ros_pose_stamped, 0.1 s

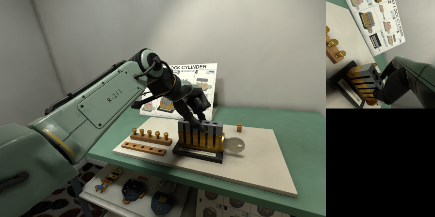R 523 65 125, 29 -44 -85, 90 43 8, 14, tips 20 32 149, 21 77 150, 8 54 76, -13 51 67. Camera 155 -201 358, 58 73 -36, 75 -65 -10
pose: {position: {x: 0.5225, y: 0.0648, z: 0.1251}, orientation: {x: 0.522, y: 0.808, z: -0.113, w: 0.250}}
gripper: {position: 0.0143}
thumb: {thumb_x: 0.0201, thumb_y: 0.0318, thumb_z: 0.1485}
index: {index_x: 0.0209, index_y: 0.0770, index_z: 0.1501}
middle: {middle_x: 0.0084, middle_y: 0.0535, middle_z: 0.0758}
ring: {ring_x: -0.0134, ring_y: 0.0514, ring_z: 0.0673}

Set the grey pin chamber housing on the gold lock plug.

pose: {position: {x: 0.5226, y: 0.0649, z: 0.1240}, orientation: {x: 0.522, y: 0.808, z: -0.113, w: 0.250}}
gripper: {position: 0.0153}
thumb: {thumb_x: 0.0200, thumb_y: 0.0307, thumb_z: 0.1486}
index: {index_x: 0.0209, index_y: 0.0780, index_z: 0.1502}
middle: {middle_x: 0.0083, middle_y: 0.0536, middle_z: 0.0758}
ring: {ring_x: -0.0133, ring_y: 0.0506, ring_z: 0.0678}
